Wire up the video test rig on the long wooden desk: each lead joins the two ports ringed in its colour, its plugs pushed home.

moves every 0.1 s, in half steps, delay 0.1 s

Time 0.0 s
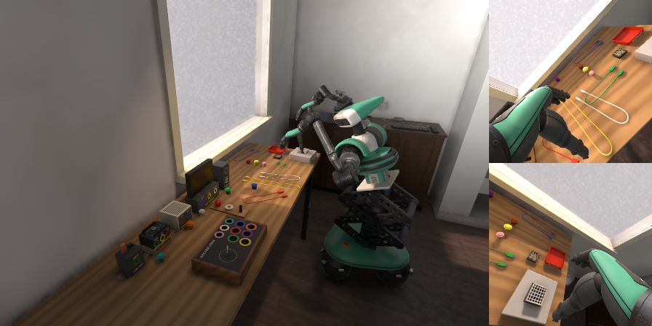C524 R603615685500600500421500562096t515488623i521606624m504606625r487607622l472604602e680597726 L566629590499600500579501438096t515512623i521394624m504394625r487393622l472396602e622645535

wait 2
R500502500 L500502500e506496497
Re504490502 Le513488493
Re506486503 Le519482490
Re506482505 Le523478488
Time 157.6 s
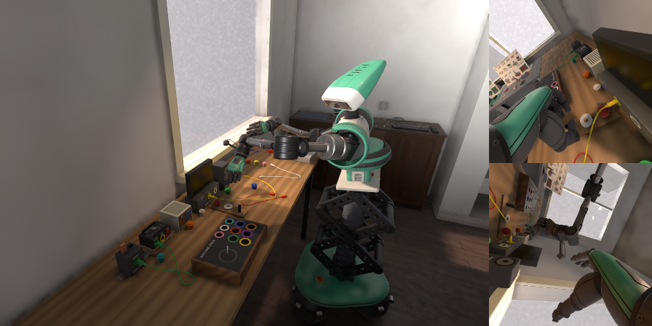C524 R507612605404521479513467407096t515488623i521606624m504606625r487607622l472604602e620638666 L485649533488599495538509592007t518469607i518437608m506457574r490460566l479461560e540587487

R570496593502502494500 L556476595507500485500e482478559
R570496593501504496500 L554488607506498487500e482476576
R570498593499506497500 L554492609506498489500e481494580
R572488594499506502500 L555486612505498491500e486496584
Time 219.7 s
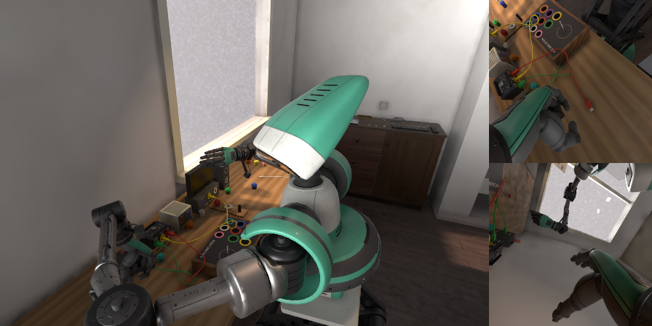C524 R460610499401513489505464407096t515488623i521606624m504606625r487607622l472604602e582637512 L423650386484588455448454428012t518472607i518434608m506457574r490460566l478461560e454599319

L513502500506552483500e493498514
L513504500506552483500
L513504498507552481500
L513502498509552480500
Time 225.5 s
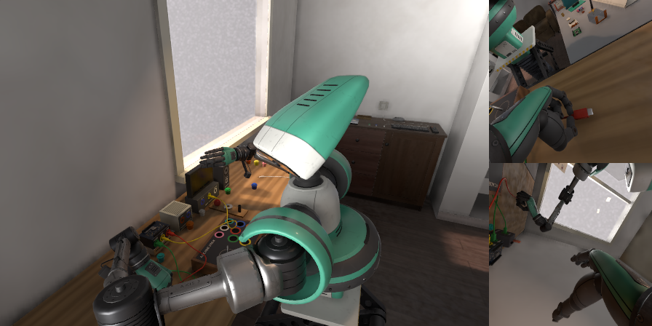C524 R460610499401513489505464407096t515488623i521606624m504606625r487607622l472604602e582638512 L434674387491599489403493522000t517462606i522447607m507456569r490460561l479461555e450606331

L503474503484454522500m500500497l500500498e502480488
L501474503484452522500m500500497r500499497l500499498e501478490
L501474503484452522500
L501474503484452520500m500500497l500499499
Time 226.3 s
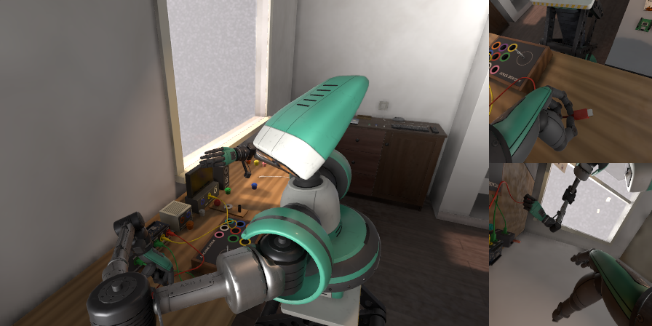C524 R460610499401513489505464407096t515488623i521606624m504606625r487607622l472604602e582638512 L435661387481587454421459455000t517462606i522447607m507456563r490459557l478459551e451599326

L499476502489452519500m500499500r499499499l500499499e503480492
L499484502493470512500
hold
hold
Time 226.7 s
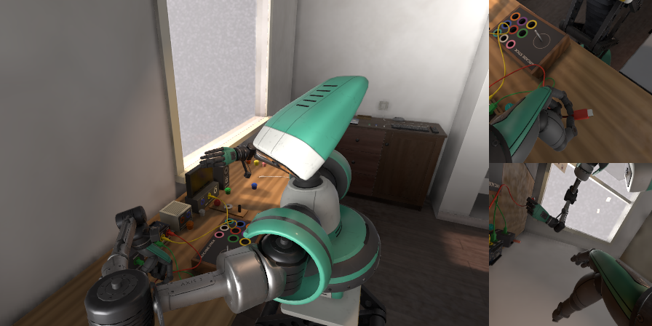C524 R460610499401513490505464407096t515488623i521606624m504606625r487607622l472604602e582638512 L435658387485583446437449441000t517462606i522447607m507455563r490458556l478458551e451596324

hold
L500488500495478507500
L499476502492456516500
L497472503493448521500
L497472501493450519500
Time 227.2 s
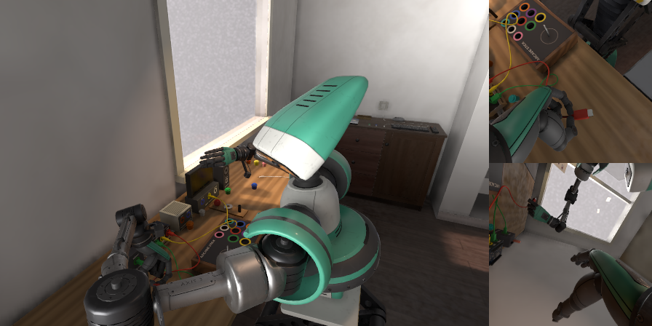C524 R460610499401513489505464407096t515488623i521606624m504606625r487607622l472604602e582638512 L435655387490580440455443431000t517462606i522447607m507455563r490458556l478458551e452594323

L497470503493450519500
L497470508495448519500e504480495
L499468510498448518500e504480495
L499466510498448518500e504482495
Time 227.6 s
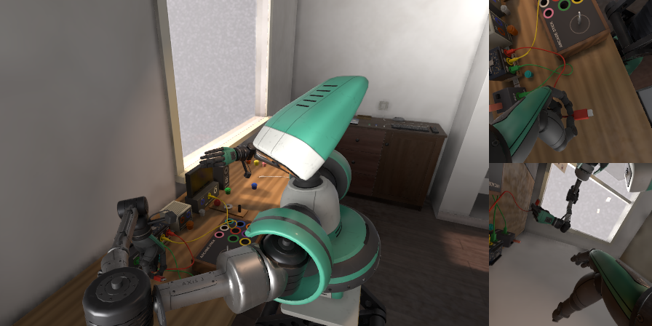C524 R460610499401513489505464407096t515488623i521606624m504606625r487607622l472604602e582638512 L434649388502577436487437424000t517462606i522447607m507455563r490458556l478458551e453592322

L497466509498448518500e504484495
L496466511500448519500e504480499
L496466511501448520500
L499466510502448518500
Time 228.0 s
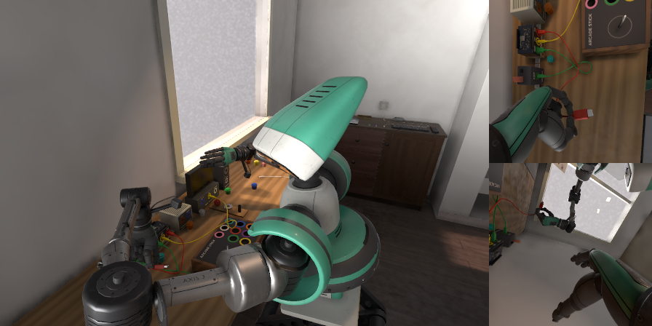C524 R460610499401513489505464407096t515488623i521606624m504606625r487607622l472604602e582638512 L434642391516578439526437427000t517462606i522447607m507455563r490458556l478458551e454588321

L499470508502448518500
L496466511504448518500
L497464509504448518500
L499464508507448517500
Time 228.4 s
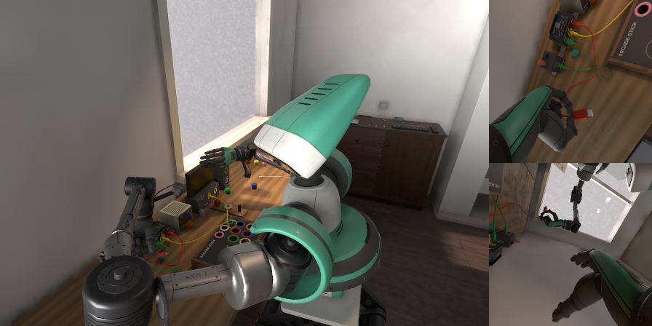C524 R460610499401513489505464407096t515488623i521606624m504606625r487607622l472604602e582637512 L434634394528583452564446445000t517462606i522447607m507455563r490458556l478458551e455584321

L501464509507450517500e507480498
L499466508507448517500e506474500
L499466508508448518500e506478502
L499464508508448518500e503484503
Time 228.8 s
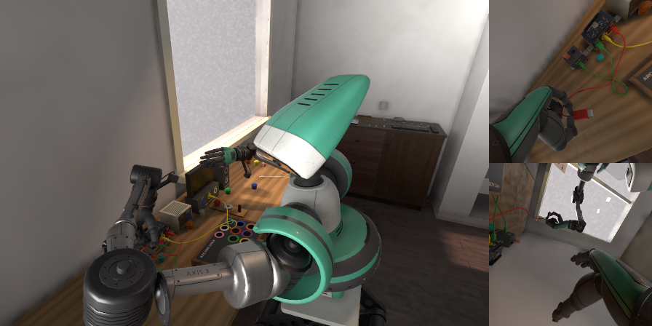C524 R460610499401513490505464407096t515488623i521606624m504606625r487607622l472604602e582637512 L434627396532589466585457469000t517462606i522447607m507455563r490458556l478458551e456580321

L501464509510450520500
L502466507510450520500
L502466507512450519500
L501466509512450519500
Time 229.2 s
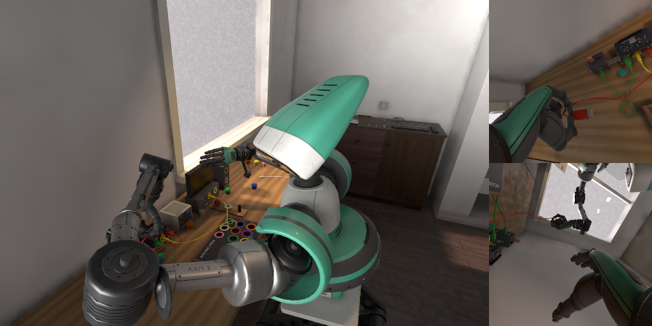C524 R460610499401513489505464407096t515488623i521606624m504606625r487607622l472604602e582637512 L434620398528595485596472501000t517462606i522447607m507455563r490458556l478458551e456577321

L503468510512450519500
L504468508514452520500e504476512
L504468508514452520500e514456509
L504468508513450522500e521440514
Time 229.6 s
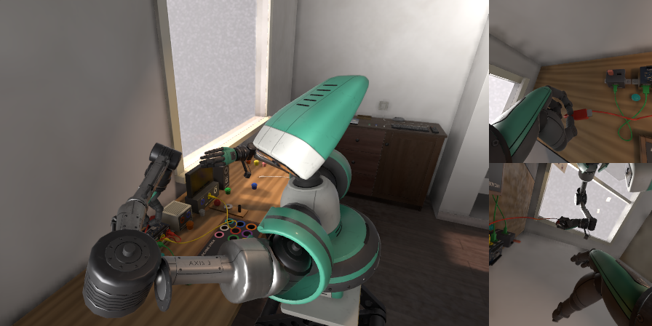C524 R460610499401513489505464407096t515488623i521606624m504606625r487607622l472604602e582638512 L434612401513599506591485538000t517462606i522447607m507455563r490458556l478458551e458570324

L504468508513452522500e523440519
L504470508512456519500e520450520
L502478507509466516500t501494497i498506497r500499500e512468519
L501486504507476511500t501497499i498503498e508478513
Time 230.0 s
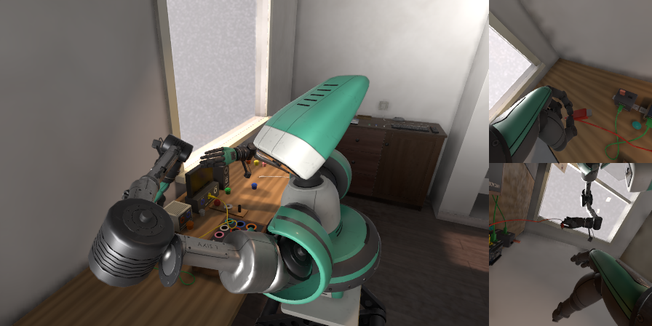C524 R460610499401513489505464407096t515488623i521606624m504606625r487607622l472604602e582638512 L434606403496599516577492564000t517461605i522447607m507455563r490458556l478458551e461561327

L502494501i499504498l500500501e506486506
hold
L500498500500500500500
hold
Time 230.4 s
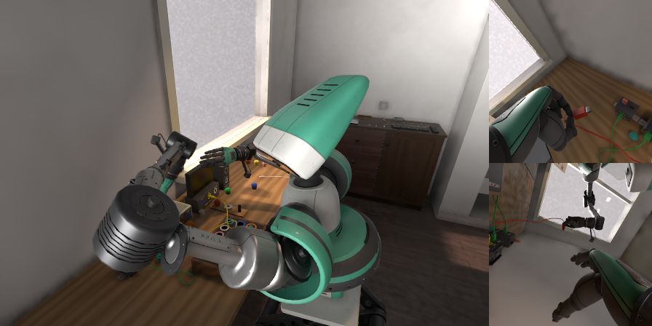C524 R460610499401513489505464407096t515488623i521606624m504606625r487607622l472604602e582637512 L434604404489598519570494571000t517462606i519447608m507455563r490457556l478458551e462558329

hold
hold
L499522496499498497500i501504498m500501501r500500501
L499550491498496495500t501497499i501503498m500501502l501501501
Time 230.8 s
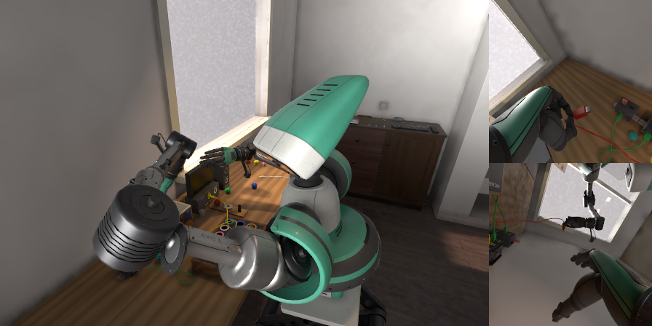C524 R460610499401513489505464407096t515488623i521606624m504606625r487607622l472604602e582637512 L434605404489598519570494571000t517462606i519447608m507455563r490457556l478458551e462559329

L497582486497494490500r500501502
L495602483498492489500m500500502l501501502e482532498
L496612482496490488500t501498499m500500502r500501502
L498614482495488490500t501497499
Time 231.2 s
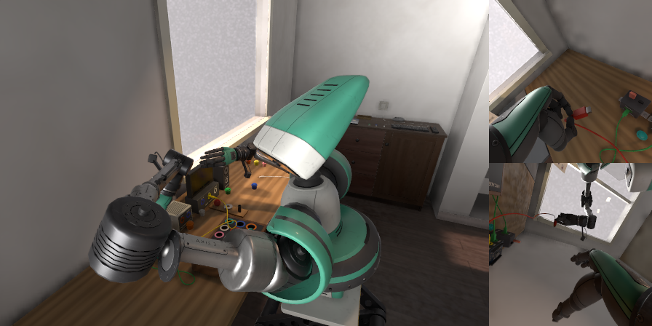C524 R460610499401513489505464407096t515488623i521606624m504606625r487607622l472604602e582638512 L433621401495598517566491575000t517462606i519446608m507456565r490458558l478459553e459563329

L498614482492484493500i500504498
L498614482491482495500r500499499e476534532
L497612484491482497500t501496498m500500499l500500499
L498612482489482500500t501495498i501505497m500500498r500499498l500499498
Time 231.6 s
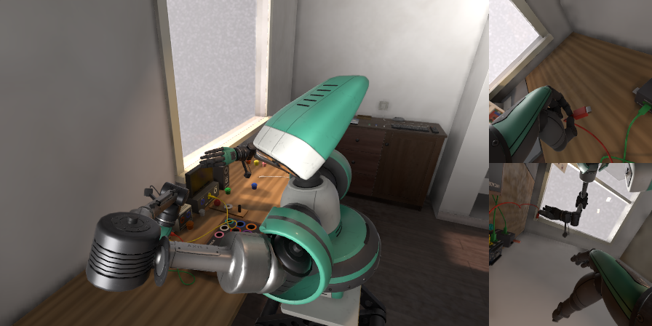C524 R460610499401513490505464407096t515488623i521606624m504606625r487607622l472604602e582638512 L433646397499599511557491582000t517462606i519447608m507456566r490458559l478459554e454572333

L497608484489482502500m500499497r500499498
L498600487490482503500r500499498e481542542
L501582492495488502500l500500499e486542533
L501564496497494501500e489550513
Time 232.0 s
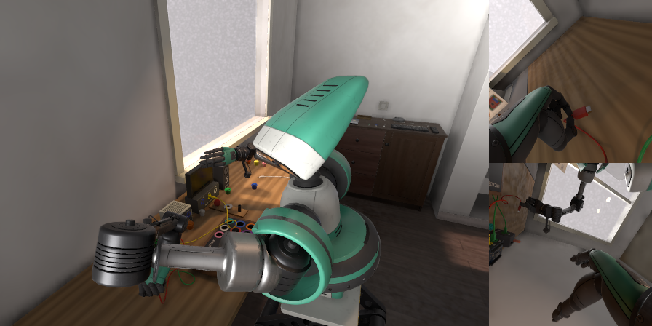C524 R460610499401513490505464407096t515488623i521606624m504606625r487607622l472604602e582637512 L432672393498600502544499590000t517462606i519447608m507455563r490457557l478458552e448584344

L501548498e492544504
L501536498t501498499i500503498m500501501r500501501l501500501
L500524500m500501502r500501502l501501502
L500516500m500501503r500501503l501501503e499518497
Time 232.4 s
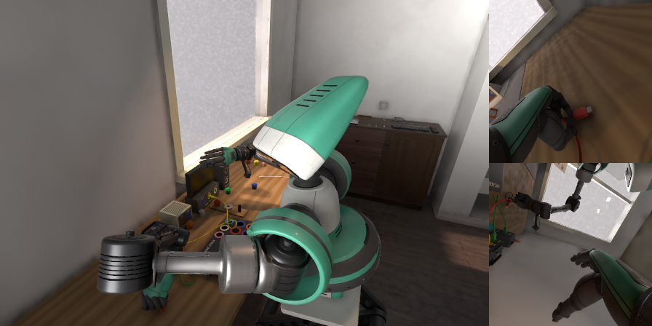C524 R460610499401513490505464407096t515488623i521606624m504606625r487607622l472604602e582638512 L432682393498600501542500591000t517462606i519447608m507455563r490457557l478459551e447590345

L500510500m500500503e499522496
L500508500e500518494
Le499510496
Lt501496499i501503499
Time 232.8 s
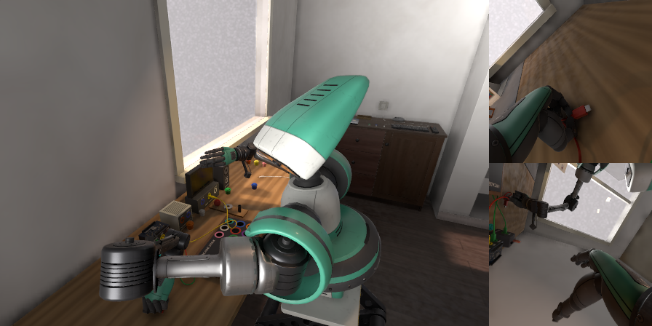C524 R460610499401513489505464407096t515488623i521606624m504606625r487607622l472604602e582638512 L432684393497600501542500591000t517463606i519447607m507456567r490458560l479460554e447594344

Li501504499
Li501504498m500500499r500500499l500500499
Lt501494497i500506497m500500498r500500498
Lt501491496i501508496l500499498
L500502500500502500500t502490495i502509495m500500498r500499498
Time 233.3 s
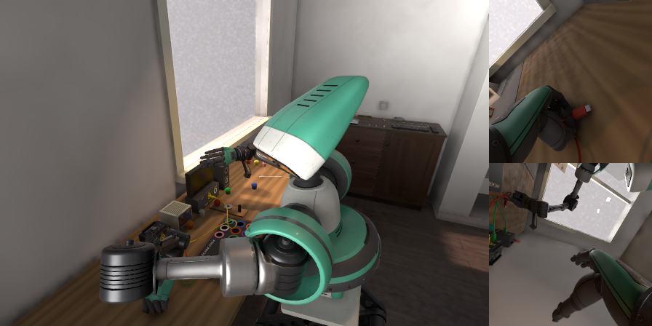C524 R461610499401513489505464407096t515488623i521606624m504606625r487607622l472604602e582638512 L432684393497600502542500591000t517462606i519447607m507456566r490458558l478460553e446595344

Lm500499498
L498500499500500500500r500499498l500499499
L498492499
L500480500
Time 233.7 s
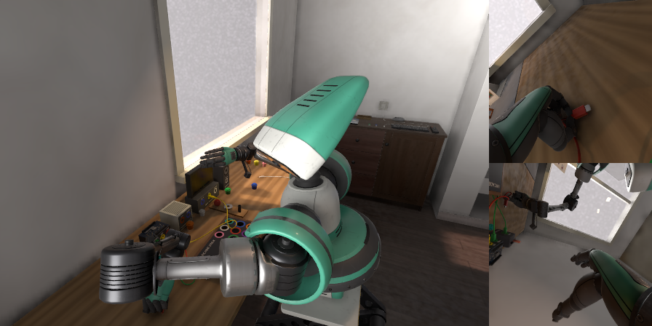C524 R460610499401513489505464407096t515488623i521606624m504606625r487607622l472604602e582638512 L432684393497600502543500590000t517462606i519447607m507455564r490457557l478458552e447594344

L502462501t501493497i501506497m500500499
L503442503502504501500t501495498i501505498
L503418510504510499500
L504398518508516501500e513448471
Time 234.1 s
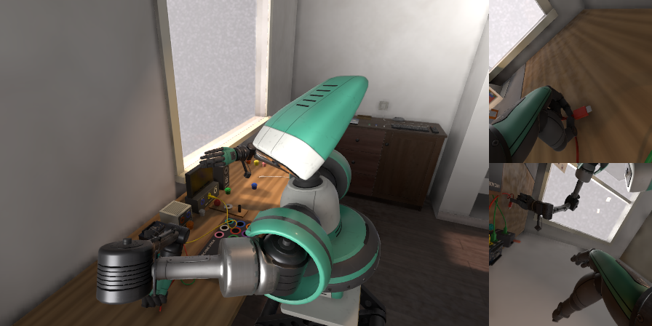C524 R460610499401513489505464407096t515488623i521606624m504606625r487607622l472604602e582638512 L432674394497600503545499589000t517462606i519447608m507455563r490457556l478458551e448589339

L505386521510518501500t501495498i500504498m500501501r500500501l501501501e516444472
Re498500499 L505380521510520501500m500501503r500501502e520448469
L504378518509520503500i501504498r500501503l501501502e522452469
L503378516508518507500m500500503l500501502e522454474
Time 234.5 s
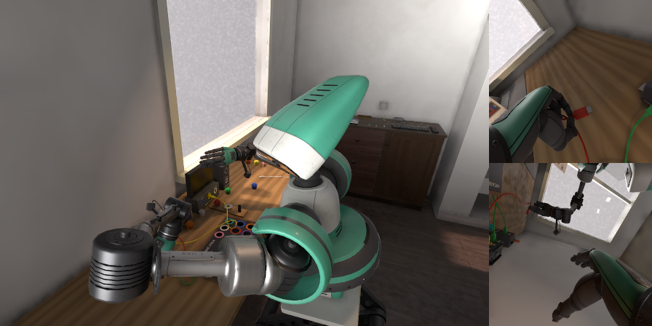C524 R460610499401513489505464407096t515488623i521606624m504606625r487607622l472604602e582638512 L433652398497599510555494583000t517462607i519447608m507456564r490457557l478459552e451580334

L502378513507514511500m500500503r500501502l500501502e522456480
L503378514508512513500e529442483
L503384514508510513500r500501501l501500501e539426491
L504390512505508515500e540432495
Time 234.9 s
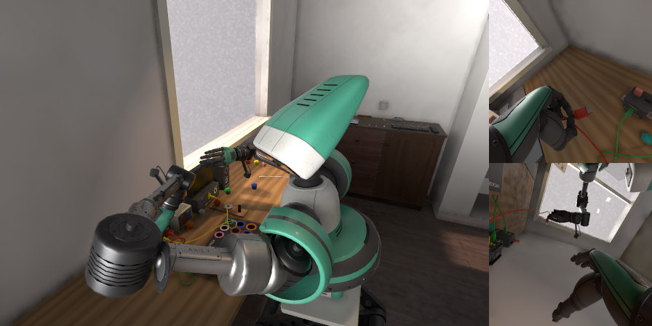C524 R460610499401513489505464407096t515488623i521606624m504606625r487607622l472604602e582638512 L434625401491598517565493576000t517462607i519447608m507456568r490459560l478460554e456569329

L503414510502506511500e526458499
L502446505502504507500e515480501
L499474504
hold
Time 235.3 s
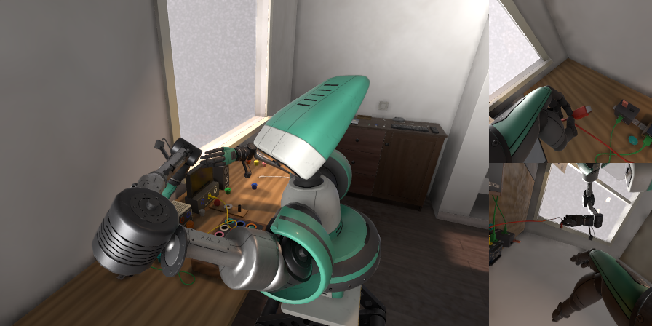C524 R460610499401513489505464407096t515488623i521606624m504606625r487607622l472604602e582638512 L434606404483596520569497572000t517462607i519447608m507456568r490459560l479460555e463558328

hold
L501500498
Lm500500499r499499499
Ll500500499 B500499500
Lm500500498r500499498 B500495500
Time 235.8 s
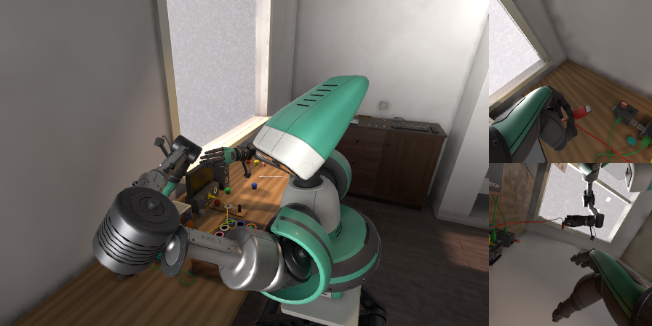C524 R460610499401513489505464407096t515488623i521606624m504606625r487607622l472604602e582638512 L434606404483596521569497572000t517462607i519447608m507456567r490458560l479460554e463558328

Ll500499498 B499488500
L502498505499500502500 B499480500
B498472499
L504498506 B498466499
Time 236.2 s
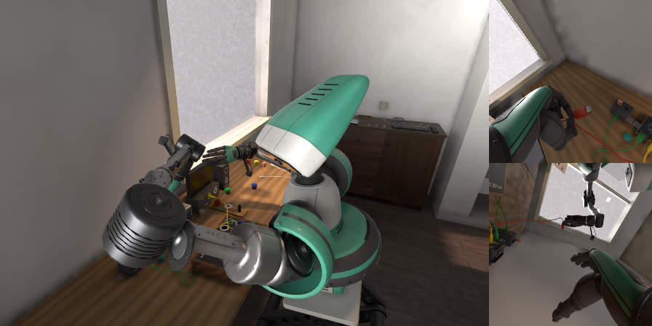C524 R464610506401513490505464407096t515488623i521606624m504606625r487607622l472604602e586638519 L438606410483596521569497572000t517462607i519447608m507456566r490458558l478459553e466558335

B498460499
B498455499
B497450499
B497447500
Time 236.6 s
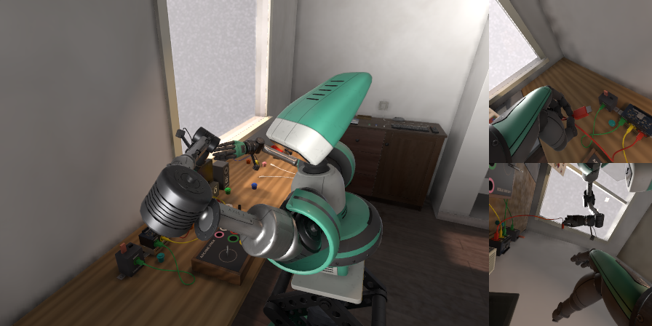C524 R473610523401513490505464407096t515488623i521606624m504606625r487607622l472604602e595638536 L447606428483596521570497572000t517462607i519447608m507456566r490458558l478459553e475558353

B497444499
B497442499
B497442499
B497443499
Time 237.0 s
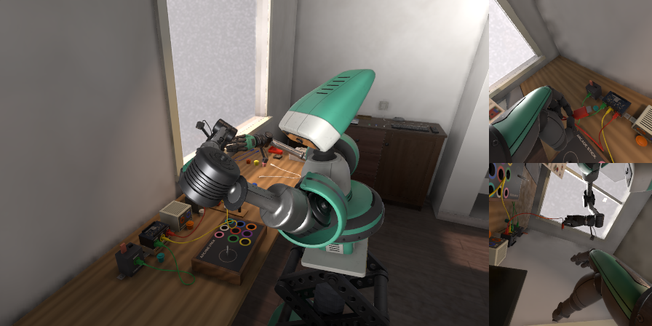C524 R484610543401513490505464407096t515488623i521606624m504606625r487607622l472604602e604638553 L458606448482596520570497572000t517462607i519447608m507456566r490458558l478459553e484558369

B497445499
B497447499
B497451499
B497456499
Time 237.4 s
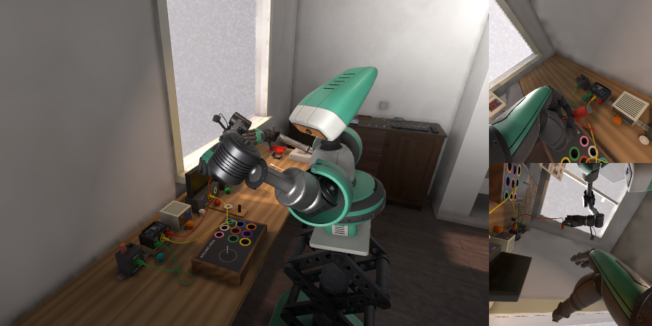C524 R497610567401513490504464407096t515488623i521606624m504606625r487607622l472604602e618638579 L470606472482596520570498571000t517462607i519447608m507456566r490458558l478459553e498558396

B498461500
B498467500
B499474500
B499482499
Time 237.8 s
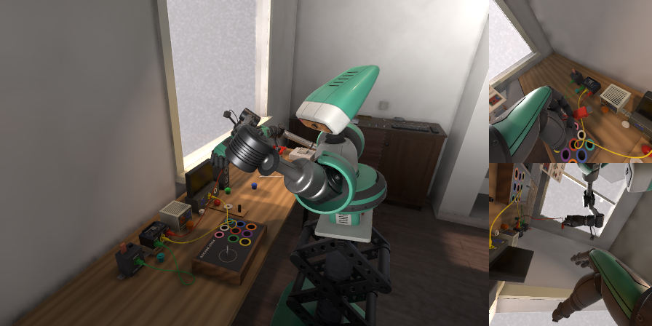C524 R504610580401513490504464407096t515488623i521606624m504606625r487607622l472604602e626638592 L477605485482596520570498571000t517462607i519447608m507456566r490458558l478459553e505558409

B499489499
hold
hold
hold
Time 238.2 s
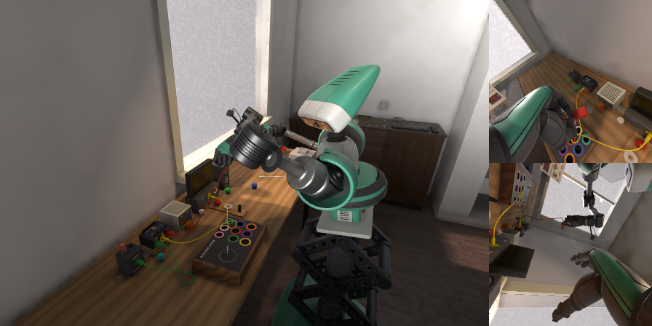C524 R506610583401513491504464407096t515488623i521606624m504606625r487607622l472604602e627638594 L479606487482596520570498571000t517462607i519447608m507456566r490458558l478459553e506558411

hold
hold
hold
hold
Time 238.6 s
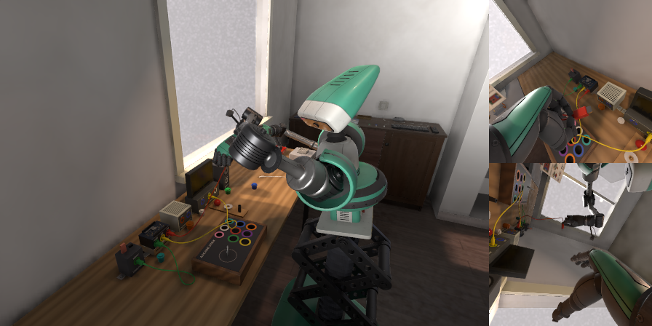C524 R506610582401513491504464407096t515488623i521606624m504606625r487607622l472604602e627638594 L479606487483596521570498571000t517462607i519447608m507456566r490458558l478459553e506558411

hold
R490500486501498498500 L495516496498496499500
R478502471501498496500 L490538492495492496500
R458504450502496494500 L481568487492486493500
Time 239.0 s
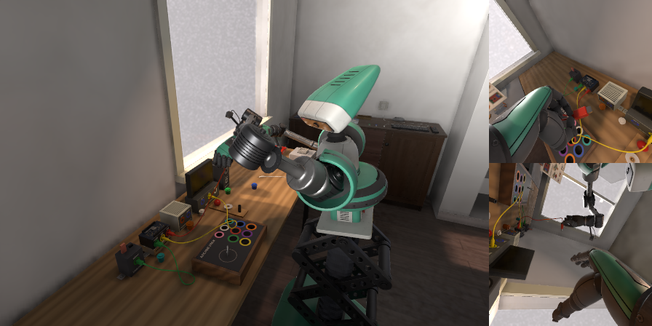C524 R504610580401514490505464407096t515488623i521606624m504606625r487607622l472604602e626638594 L478608486483597519569498573000t517462607i519447608m507456566r490458558l478459553e505559412

R440504428503494492500e445490517 L475596481488480492500
R430506414502492494500e430494514 L470614477484476492500e472528537
R426508409503492497500e419504502 L468618476482472496500e469532546
R425508406500494500500e413514489 L470618477482470498500e469540553
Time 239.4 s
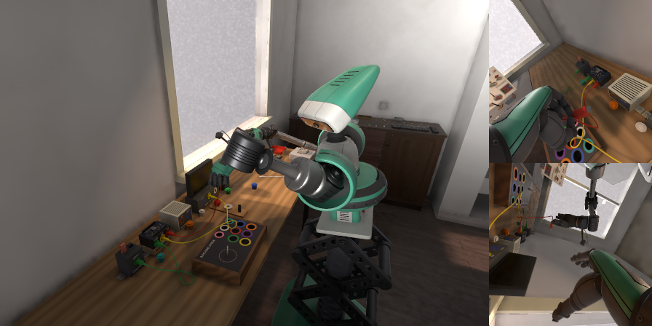C524 R491612564403519485507466406096t515488623i521606624m504606625r487607622l472604602e615636597 L472630482487599507556502583000t517462607i519447608m507456566r490458558l478459553e500564417

R425506404499494504500e412518480 L472616478483472500500l500500501e470546555
R430508408498494506500e416522473 L472606478486476504500m500500501r500500501l500501501e475548547
R436506416497496508500e424522468 L472592478489482507500e482546534
R452504437497498508500e445516470 L474576476494488506500t501494497i501505497l501501501e486538521
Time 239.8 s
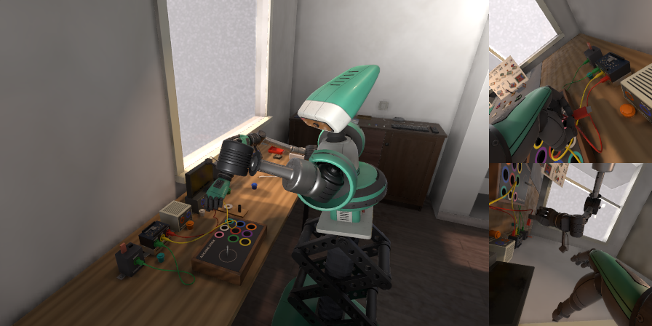C524 R474613542403515481513465407096t515488623i521606624m504606625r487607622l472604602e592641592 L465656476485598491537514592000t517462607i519447608m507456566r490458559l478460553e493576430

R471502460 L477560480498492506500
R488500481499498502500 L486540487498496506500t502493496i501506496
L493526491499498504500i501507496m500500499l500499499
L495512496t502492496m500500498r499500499
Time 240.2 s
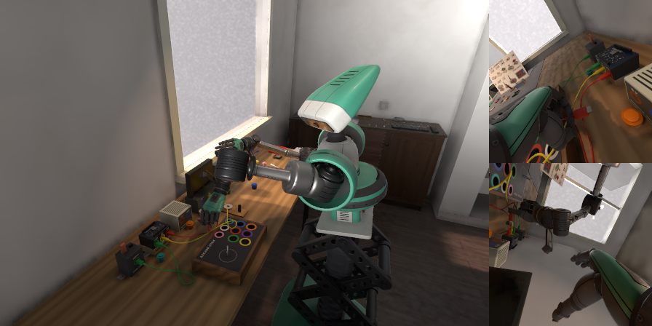C524 R469614536403513480514465408096t515488623i521606624m504606625r487607622l472604602e588642589 L461667472482598488533517593000t517462607i520447608m507456567r490458559l479460554e491582432

Lt501495497i500505497m500500497r499499498l500499498
hold
hold
Lr500500499
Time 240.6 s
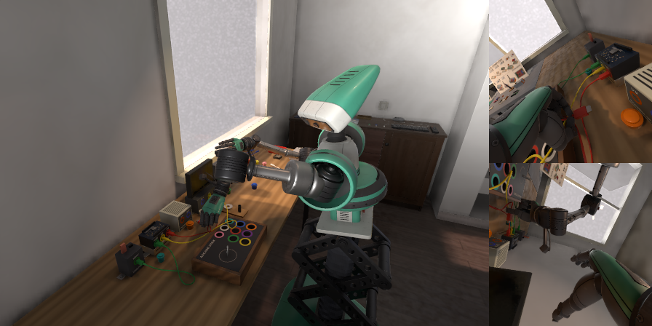C524 R469614537403513480514465408096t515488623i521606624m504606625r487607622l472604602e588642589 L460667472482598488533517593000t517462607i519447608m507456564r490457557l478459552e491582432

hold
L492500504503498499500
L482504511503496497500
L466510520504494495500
L454514529506494494500
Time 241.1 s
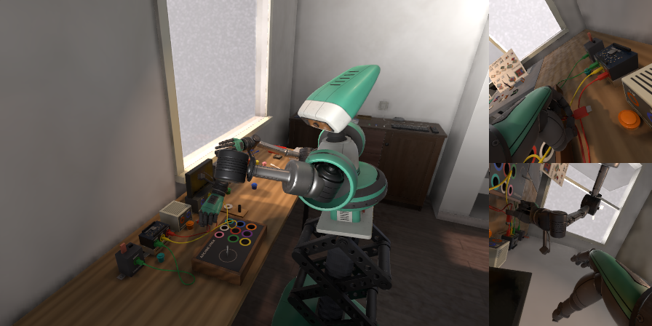C524 R470614537403513480514465408096t515488623i521606624m504606625r487607622l472604602e588642589 L458667473483598489532516594000t517462607i519447608m507456564r490457557l478459552e491583432

L452514528506494494500t501494497m500499500
L459512522t501493497i501506497e498514529
L467512516t501492496i501507496m500499499l500499499e500512525
L469510515t501494497i501505497r500499499e500512523
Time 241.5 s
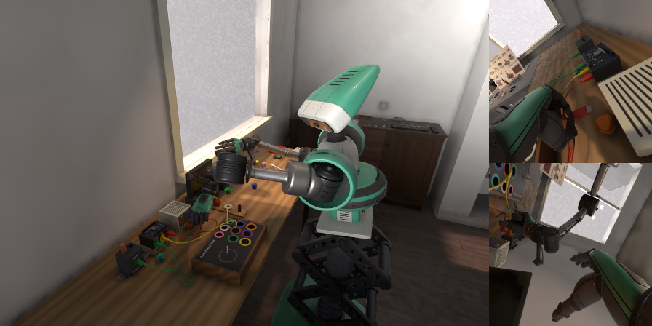C524 R469614537403513480514465408096t515488623i521606624m504606625r487607622l472604602e588642589 L449671479488599492528511595000t517462607i519447608m507455564r490457557l478459552e490587439

L475508512502500501500
L485506507
L492502504t501495497m500501501
Lr500501500
